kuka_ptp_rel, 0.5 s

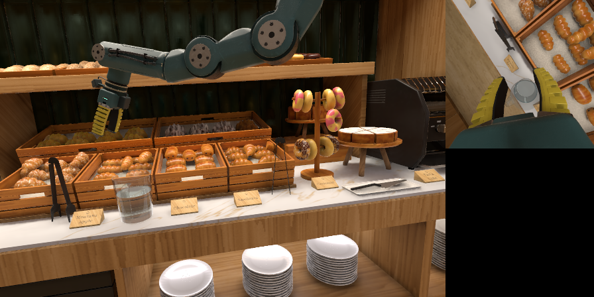R joints 28 36 34 36 3 -81 -8, 537 -338 287, 38 -14 -91, -33 -94 0, 53. Torso joints 537. Base. Camera 289 498 361, -15 -97 -19, -99 16 -6

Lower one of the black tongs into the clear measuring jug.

PTP_REL {A1 0.09, A2 -0.59, A3 0.35, A4 0.37, A5 -0.01, A6 -0.22, A7 -0.09}
GRIP(52.4)
SET_base({forward 127.7, left 0.0, turn_left 0.00})
